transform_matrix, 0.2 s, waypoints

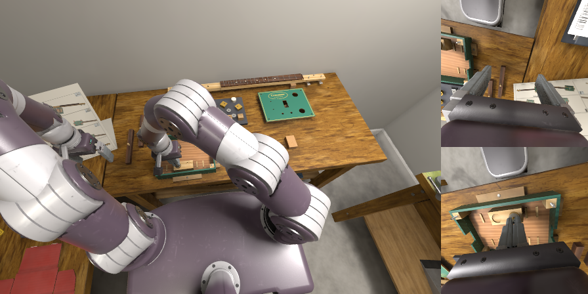R 344 129 69, 1 -13 -99, 0 99 -13, 5. L 339 383 179, -1 0 -100, 0 100 0, 94. Base. Camera 6 -6 779, 47 -7 -88, -14 -99 0
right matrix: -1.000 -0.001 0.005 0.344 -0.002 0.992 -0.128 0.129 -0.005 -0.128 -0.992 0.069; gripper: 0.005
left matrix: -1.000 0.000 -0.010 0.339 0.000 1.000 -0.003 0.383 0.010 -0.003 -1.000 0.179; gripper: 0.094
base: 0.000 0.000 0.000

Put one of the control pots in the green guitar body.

right matrix: -1.000 -0.001 0.005 0.345 -0.002 0.992 -0.128 0.130 -0.004 -0.128 -0.992 0.069; gripper: 0.000
left matrix: -1.000 0.000 -0.009 0.339 0.000 1.000 -0.003 0.382 0.009 -0.003 -1.000 0.179
